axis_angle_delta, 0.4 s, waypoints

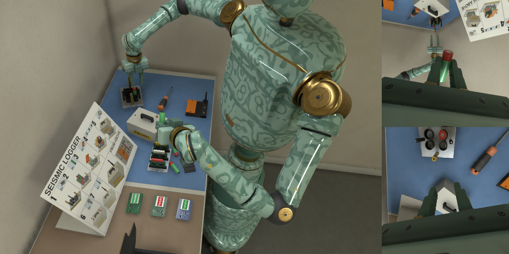R 390 -442 186, 4 9 -99, -99 -10 -5, 35. L 413 6 366, 12 -89 -45, 97 -1 26, 17. Base. Camera 596 579 1040, -29 -59 -75, -92 40 5

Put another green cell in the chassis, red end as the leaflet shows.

right position: 0.0 11.8 8.4; rotation: 0.91 -0.40 -0.10 8.1; gripper: 3.8
left position: 0.0 0.0 0.0; rotation: 0.26 -0.15 0.95 0.2; gripper: 1.1
base: 0.0 0.0 0.0
